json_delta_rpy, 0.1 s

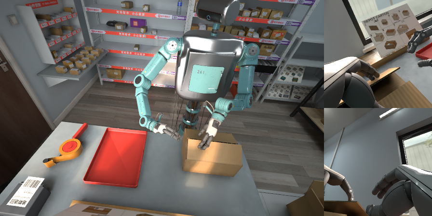R 513 -172 185, 35 90 -26, 62 -1 79, 24, tips 15 26 124, 21 64 125, 4 67 125. L 504 -51 165, 8 -39 -92, -98 12 -14, 80, tips 14 -1 124, 21 -94 125, 5 -98 125. Base. Camera 1002 -263 797, -75 -1 -66, -7 100 6

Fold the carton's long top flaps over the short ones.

{"right": {"position": {"x": -3.0, "y": -9.1, "z": 4.8}, "rotation": {"roll": 0.1, "pitch": 0.9, "yaw": -0.1}, "grip": 0.26, "index": {"index_x": 0.0, "index_y": 1.0, "index_z": -0.4}}, "left": {"position": {"x": 1.5, "y": -0.7, "z": -7.2}, "rotation": {"roll": 1.0, "pitch": 3.2, "yaw": 0.1}, "grip": 0.79}}
